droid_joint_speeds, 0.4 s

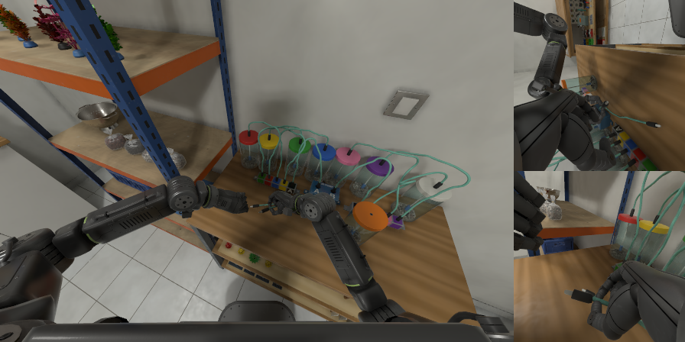R joints 3 16 -19 116 35 -67 21, 441 -48 106, -11 50 -86, 97 26 3, 0, tips 15 30 91, 16 44 92, 6 37 53, -8 34 48, -18 34 44. L joints 40 52 -63 123 68 -42 -81, 440 60 170, 69 -28 -67, 49 86 14, 16, tips 14 -19 91, 14 -59 92, 5 -36 62, -8 -34 55, -18 -33 50. Torso joints 854. Base. Head 0 49. Camera 131 1 671, 66 0 -75, 0 -100 0

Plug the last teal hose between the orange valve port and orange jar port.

[0.46, 0.50, -0.16, 0.30, 0.61, -0.02, 0.54, 1.00, 0.004, 0.012, -0.019, 0.004, -0.010, -0.021, 0.000, 0.003, -0.002, 0.000, 0.003, -0.003, -0.001, 0.002, -0.002, -0.01, 0.00, 0.00, 0.00, 0.00, 0.01, 0.00, 0.80, 0.000, 0.000, 0.000, 0.000, 0.000, 0.000, 0.000, 0.000, 0.000, 0.000, 0.000, 0.000, 0.000, 0.000, 0.000, 0.003, 0.000, 0.000, 0.000, 0.00, 0.00]
